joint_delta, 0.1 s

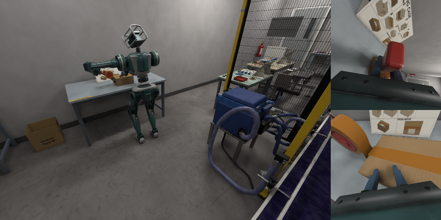R joints 70 9 -98 107 -164 69 79, 446 127 895, 67 43 -60, 54 -84 0, 38. L joints 86 88 -105 99 -22 24 -19, 511 384 971, 72 -55 -42, 1 -59 80, 22. Torso joints 386. Base. Camera -1573 641 1503, 73 -46 -51, -53 -85 0

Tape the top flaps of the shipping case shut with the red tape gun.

R498498496492508497496500 L538501507554272475714478 B500500500
